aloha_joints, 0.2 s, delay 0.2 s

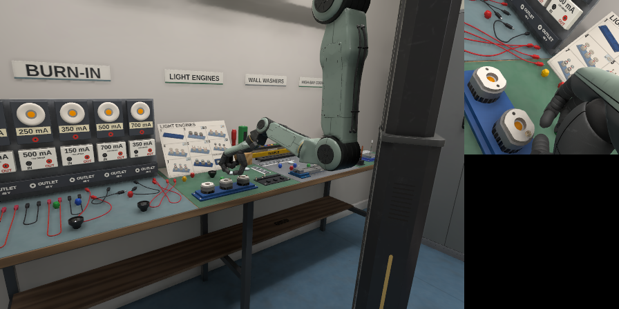R joints 34 -12 113 25 -65 -37, 473 -143 871, 11 0 -99, 99 1 11, 3, tips 22 40 128, 24 72 130, 8 53 90, -13 48 79. Torso joints 750. Base. Camera -24 826 1233, 44 -86 -24, -89 -46 2
[0.586, -0.207, 1.970, 0.432, -1.140, -0.649, 0.03, 0.022, 0.040, 0.128, 0.024, 0.072, 0.130, 0.008, 0.053, 0.090, -0.013, 0.048, 0.079, 0.750, 0.000, 0.000, 0.000]

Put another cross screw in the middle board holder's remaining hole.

[0.823, -0.123, 1.945, 0.548, -1.301, -0.836, 0.03, 0.022, 0.040, 0.128, 0.024, 0.072, 0.130, 0.008, 0.053, 0.089, -0.013, 0.048, 0.079, 0.750, 0.000, 0.000, 0.000]
